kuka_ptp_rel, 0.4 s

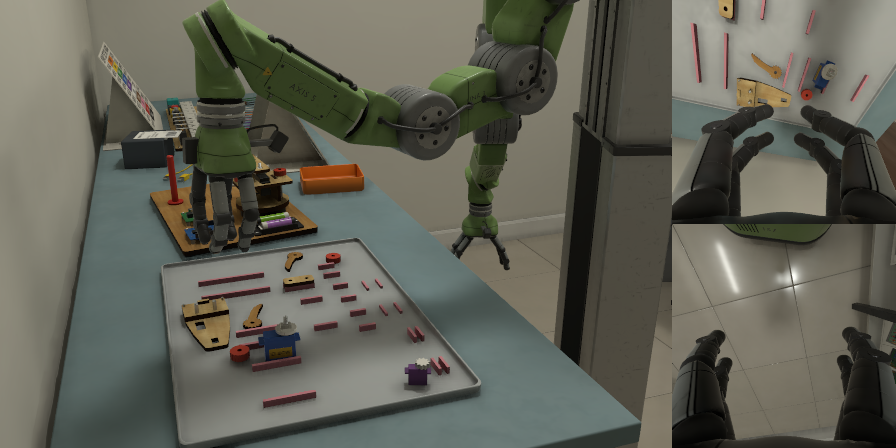R joints 92 -10 16 50 162 66 62, 71 -458 520, 0 0 -100, 99 13 0, 126, tips 18 -74 147, 18 74 147, -18 74 147, -18 -74 147. L joints 29 19 43 60 105 163 19, 531 456 977, 6 6 -100, -54 84 1, 29, tips 18 26 146, 18 -20 146, -18 -20 146, -18 21 145. Torso joints 712. Base. Camera 313 1284 1314, 8 -93 -36, -100 -7 -3

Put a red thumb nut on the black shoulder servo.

L: PTP_REL {A1 5.64, A2 10.32, A3 -22.72, A4 7.16, A5 14.20, A6 -15.92, A7 17.56}
L: GRIP(31.7)
L: SET_thumb({thumb_x 0.0, thumb_y 3.1, thumb_z 1.6})
L: SET_index({index_x 0.0, index_y -10.3, index_z 3.3})
L: SET_middle({middle_x 0.0, middle_y -10.3, middle_z 3.3})
L: SET_ring({ring_x 0.0, ring_y 11.0, ring_z 3.3})
